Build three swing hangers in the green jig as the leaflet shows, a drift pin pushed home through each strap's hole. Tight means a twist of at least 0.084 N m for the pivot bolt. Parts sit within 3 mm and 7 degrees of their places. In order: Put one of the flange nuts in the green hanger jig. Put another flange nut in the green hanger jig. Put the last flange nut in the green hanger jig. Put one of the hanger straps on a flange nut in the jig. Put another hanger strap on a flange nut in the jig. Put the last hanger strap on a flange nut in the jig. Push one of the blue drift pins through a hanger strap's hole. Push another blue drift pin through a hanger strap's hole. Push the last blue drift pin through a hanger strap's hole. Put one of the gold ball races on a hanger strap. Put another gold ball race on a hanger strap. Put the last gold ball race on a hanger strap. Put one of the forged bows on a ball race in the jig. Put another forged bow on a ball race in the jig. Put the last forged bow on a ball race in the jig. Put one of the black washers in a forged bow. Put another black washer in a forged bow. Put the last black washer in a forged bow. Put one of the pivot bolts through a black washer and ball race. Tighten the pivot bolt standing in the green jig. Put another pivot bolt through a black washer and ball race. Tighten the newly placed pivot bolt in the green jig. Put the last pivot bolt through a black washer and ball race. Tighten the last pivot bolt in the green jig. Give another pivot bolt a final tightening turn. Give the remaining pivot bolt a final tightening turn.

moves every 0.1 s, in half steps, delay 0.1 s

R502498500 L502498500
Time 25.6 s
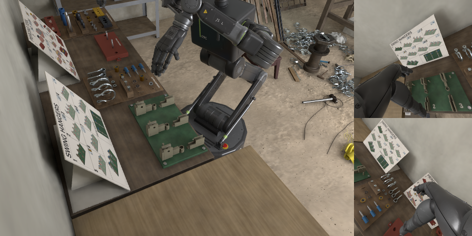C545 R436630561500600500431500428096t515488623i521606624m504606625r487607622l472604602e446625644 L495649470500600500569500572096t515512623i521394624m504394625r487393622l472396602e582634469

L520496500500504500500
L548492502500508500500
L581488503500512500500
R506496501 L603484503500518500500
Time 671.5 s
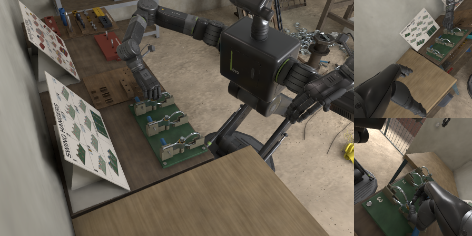C545 R481699479506600494567492426002t517534606i519557608m506544567r490540560l479540554e471649573 L597637398500600500598500521096t515512623i521394624m504394625r487393622l472396602e665651399

R498502504500530500500i504481487m500500497r500501498l500501498e508490525
R500504502500530500500
R500504502500530500500
R498502502500530500500m500501499r499501499l500501499
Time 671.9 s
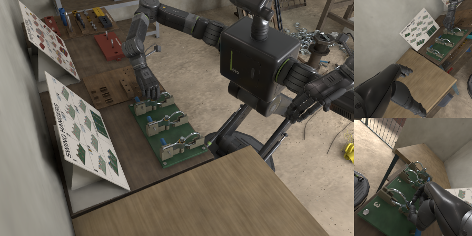C545 R481699479505600493551491414002t516534607i519557608m506544564r491541557l479541552e473647578 L597637398500600500598500521096t515512623i521394624m504394625r487393622l472396602e665651399

R498502502500530500500
R500502502500530500500
R500504502500532500500r500502499
R498504502500532500500
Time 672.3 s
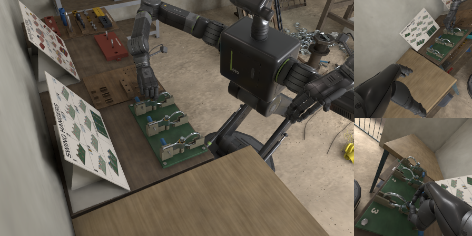C545 R481699479503600492533491406002t516534607i519558608m506545563r490542556l478542551e474646582 L597637398500600500598500521096t515512623i521394624m504394625r487393622l472396602e665651399

R498504502500530500500
R498504502500530500500
R498504502500530500500e507486507
R498504502500532500500
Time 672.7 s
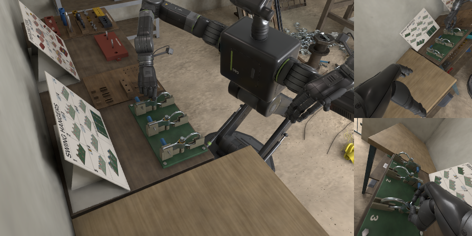C545 R481699479501600491513491401002t515534607i519558609m506545563r490543556l478542551e476645584 L598637398500600500598500521096t515512623i521394624m504394625r487393622l472396602e665651399

R498504502500530500500
R498504502500528500500t507520487i504481486e500506502
R498504502500520500500
hold
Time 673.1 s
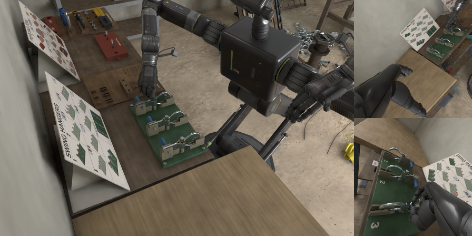C545 R481699479500600491493491401002t513534607i519558609m506545563r490543556l478542551e476643585 L598637398500600500598500521096t515512623i521394624m504394625r487393622l472396602e666651399

hold
hold
R500502500500492500500t506516491i503485490
R500502500500482500500t502506497i501494497
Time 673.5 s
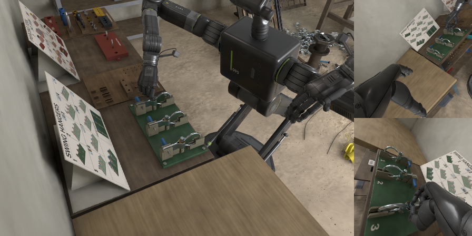C545 R481699479499600491489491401003t514534607i519558608m506545563r490543556l478542551e476644585 L597637398500600500598500521096t515512623i521394624m504394625r487393622l472396602e666651399

R500500500500476500500t500499500i500501500
R502500502500476500500
Rt499497500i500502500
R500500502500494500500t499497501i500503500
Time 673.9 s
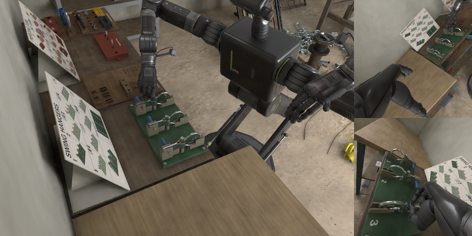C545 R481699479501600491504491400004t515533607i519558608m506545563r490543556l478542551e476645585 L597637398500600500598500521096t515512623i521394624m504394625r487393622l472396602e666651399

Rt500494501i499508500m500499502r500499501l500499501
Rt502497500i499507500m500499505r500499502l500499504
Ri499504500m500498507r500498506l500499503
Rt503500499m500499507r500499504l501499505
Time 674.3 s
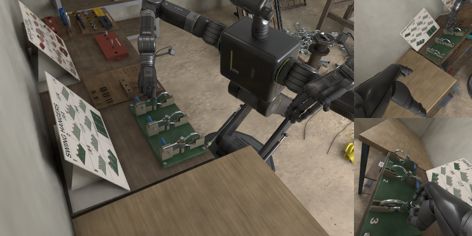C545 R481699479501600492506492401012t514528607i518565608m506544565r490542557l478541552e476645585 L597637398500600500598500521096t515512623i521394624m504394625r487393622l472396602e666651399

Rm500500506r500499507l501499504
Rr500499505l501499504
Rm500500503r500499503
Rr500500502
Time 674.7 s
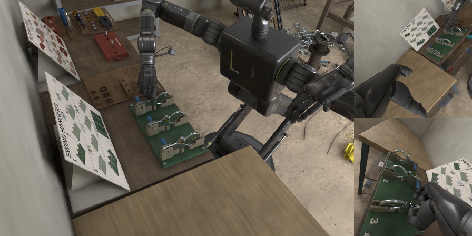C545 R481699479501600492506492401012t517528606i517566608m506543573r490541564l479539558e476645585 L597637398500600500598500521096t515512623i521394624m504394625r487393622l472396602e666651399

Rm500500501r500500501l500500501
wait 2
R500498500500488500500
R500498500500478500500
R500498500500472500500
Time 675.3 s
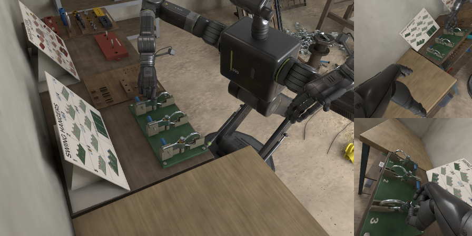C545 R481699479501600492509492401012t517528606i517566608m506543574r490540566l479539560e476645585 L597637398500600500598500521096t515512623i521394624m504394625r487393622l472396602e666651399

R500498500500470500500
R502498500498470500500
R502500502498470500500
R500500502500470500500
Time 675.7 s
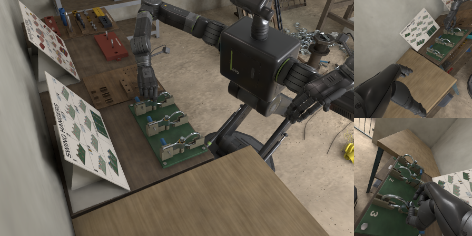C545 R481699479502600492529491405012t517528606i517566608m506543574r490540566l479539560e474647582 L597637398500600500598500521096t515512623i521394624m504394625r487393622l472396602e666651399

R500500500500472500500
hold
R502498502500494500500
hold
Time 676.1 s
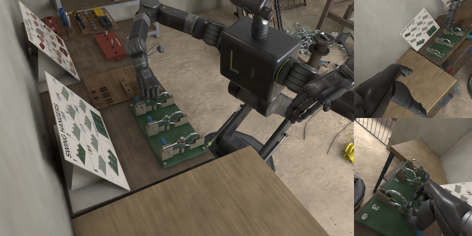C545 R481699479504600492546491411012t517528606i517566608m506543574r490540566l479539560e473649579 L597637398500600500598500521096t515512623i521394624m504394625r487393622l472396602e666651399

Rt500503500i500497500
Rt500505500i500494500
Ri501494500
Ri501494499
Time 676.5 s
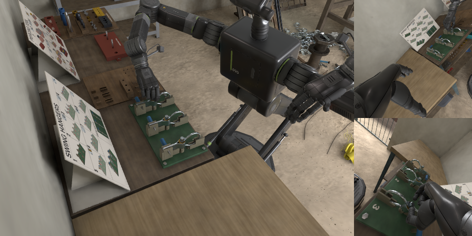C545 R481699479504600492546491412008t517530606i518564608m506543574r490540566l479539560e473649579 L597637398500600500598500521096t515512623i521394624m504394625r487393622l472396602e666651399

Ri501494499
Rt500501500i500494500
Rt500498500i500499500
Rt501506496i501494496m500500498r500500499l500500499
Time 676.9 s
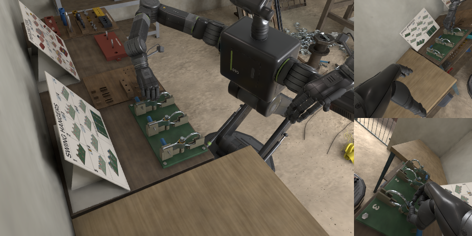C545 R481699479504600492546491412003t517532607i518557608m506543574r490540566l479539560e473649579 L597637398500600500598500521096t515512623i521394624m504394625r487393622l472396602e666651399

Rt502514492i503488491m500500497r500500497l501500497
Rt503519489i504484488m500500497
Rm500500497r500500497
R500500502500504500500t502520489i504481488m500500497r500500497l501500498
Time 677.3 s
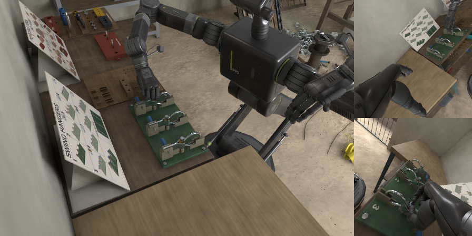C545 R481699479504600492546491412002t518533606i518557608m506543572r490540564l479539557e473649579 L597637398500600500598500521096t515512623i521394624m504394625r487393622l472396602e666651399

R500500502500508500500m500500497l500500498
R500502502500516500500t502518490i504483489m500500497r500500497l500500498e503494510
R500504502500524500500t503519488i504481487m500500497r500500497l500500498
R500504502500528500500m500500497l500501498
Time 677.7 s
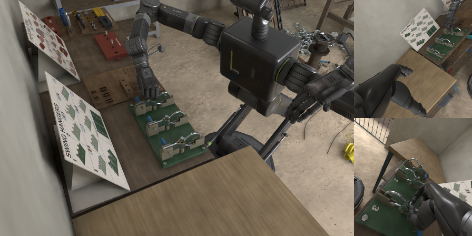C545 R481699479503600492541491409002t517534607i519557608m506543568r490540561l479539555e473648580 L597637398500600500598500521096t515512623i521394624m504394625r487393622l472396602e666651399

R498504502500528500500m500500497r500501497l500501498
R498504502500528500500l500501498
R498504502500528500500e507490511
R500502502500528500500m500501499r499501499l500501499
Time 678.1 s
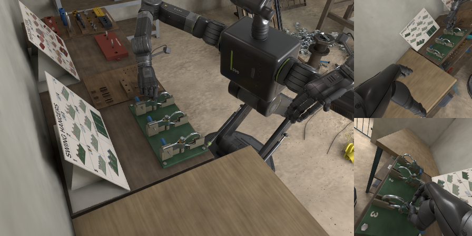C545 R481699479502600492523492403002t516534607i519557608m506543564r490541557l479540552e475647583 L598637398500600500598500521096t515512623i521394624m504394625r487393622l472396602e666651399

R498502502500528500500
R498504502500530500500
R498504502500528500500i504481486m500501499r500502499
R500504502500518500500
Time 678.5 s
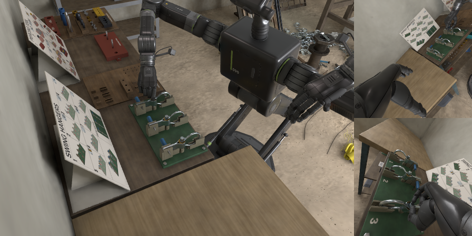C545 R481699479500600492504492400002t516534607i519557609m506544563r490542557l478541551e476645585 L598637398500600500598500521096t515512623i521394624m504394625r487393622l472396602e666651399

R500504502500508500500
hold
hold
R500502500500492500500t505515492i503485490
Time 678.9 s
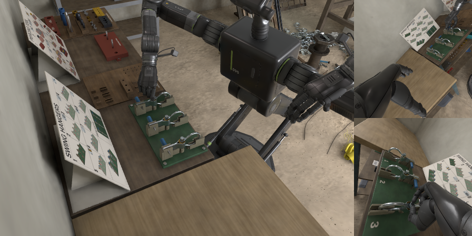C545 R481699479500600491496491400003t515534607i519557609m506545563r490543556l478541551e476645585 L597637398500600500598500521096t515512623i521394624m504394625r487393622l472396602e666651399

R500502500500482500500t502505497i501494497
R500500500500476500500t500499500i500501500
R500500500500478500500
R500500500500486500500t499497500i500502500e498500496
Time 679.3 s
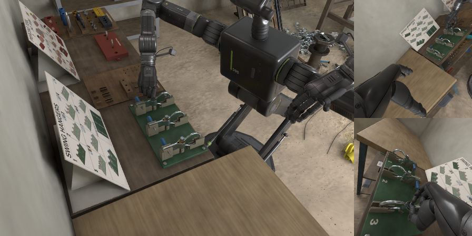C545 R481699479500600491506491401003t516534607i519557609m506545563r490543556l478541551e476646585 L597637398500600500598500521096t515512623i521394624m504394625r487393622l472396602e666651399

Rt500497501i500503500
R500498502t500494501i499508500m500499502r500499501l500499501
Rt501496500i499507499m500499505r500499502l500499504
Rt502498499m500500506r500498506l500499503
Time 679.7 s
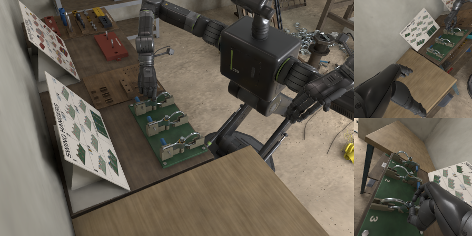C545 R481699479501600492513492401009t515530607i518561609m506545563r490543556l478541551e475646584 L597637398500600500598500521096t515512623i521394624m504394625r487393622l472396602e666651399

Rm500500506r500499504l501499506
Rm500500506r500499506
Ri500499500m500499505r500499505l501499504
Rr500499503l500500502
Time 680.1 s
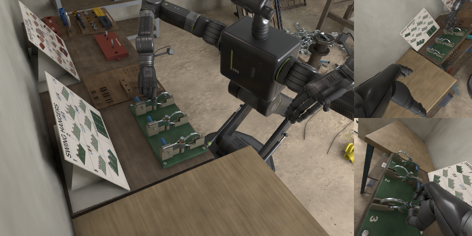C545 R481699479501600492512492401013t517528606i518566608m506544571r490541562l479539557e475646584 L597637398500600500598500521096t515512623i521394624m504394625r487393622l472396602e666651399

Rr500500502
Rm500500501r500500501
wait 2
R502482500500496500500
R503466494500492500500
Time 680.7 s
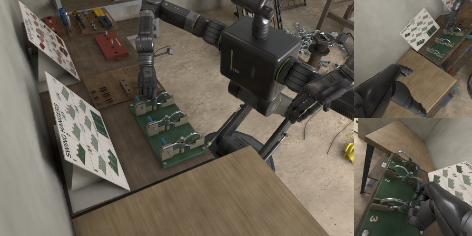C545 R481699479501600492512492401012t517528606i518565608m506543574r490540566l478539559e475646584 L597637398500600500598500521096t515512623i521394624m504394625r487393622l472396602e666651399

R510464479500482500500
R521474462500472500500e486482451
R529484445500464500500e480482431
R532490435500462500500e479488418
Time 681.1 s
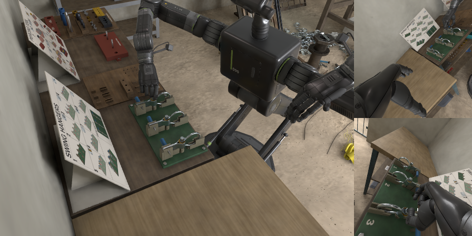C545 R483693475502600492524492403012t517528606i518565608m506543574r490540566l478539559e474643579 L597637398500600500598500521096t515512623i521394624m504394625r487393622l472396602e666651399

R534496433500462498500e480494413
R536504433498462498500e482500409
R536508433498462500500
R535514439498466500500
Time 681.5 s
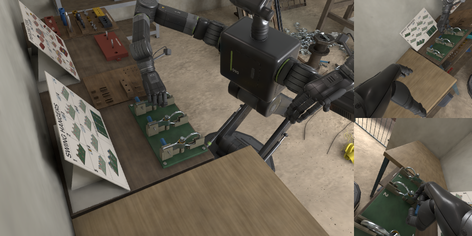C545 R490693461505600493549492413012t517528606i518565608m506543574r490540566l478539559e470641561 L597637398500600500598500521096t515512623i521394624m504394625r487393622l472396602e665651399

R526518452500474500500
R517518468500482500500
R509520485
R504520498
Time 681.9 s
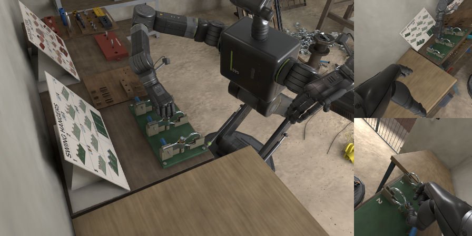C545 R496696450506600494565492425012t517528606i518565608m506543574r490540566l478539559e469644547 L597637397500600500598500521096t515512623i521394624m504394625r487393622l472396602e666651399

R500512502498500500500
R500504504
hold
hold
